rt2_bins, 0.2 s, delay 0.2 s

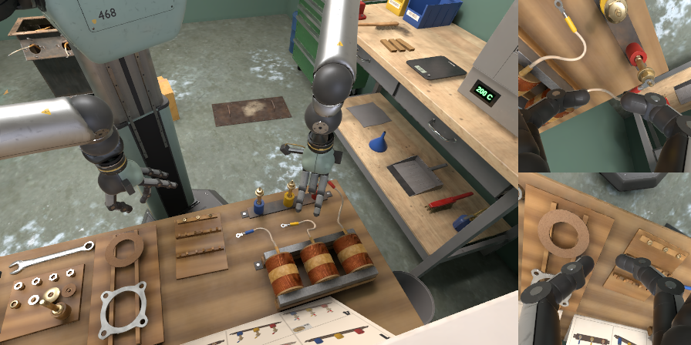R 282 -201 157, 0 0 -100, 3 100 0, 22, tips 0 -20 145, 23 102 129, 0 19 146, -23 102 129. L 560 193 164, 7 11 -99, -44 90 7, 29, tips 0 25 129, 23 -102 129, 0 -22 131, -23 -101 131. Base. Camera 778 -255 762, -45 46 -77, 69 72 3

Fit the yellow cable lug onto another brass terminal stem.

0 128 128 128 128 128 128 211 128 128 128 128 128 128 128 128 128 128 128 128 124 109 127 135 121 167 216 128 128 128 128 128 128 128 128 128 128 128 128 128 128 128
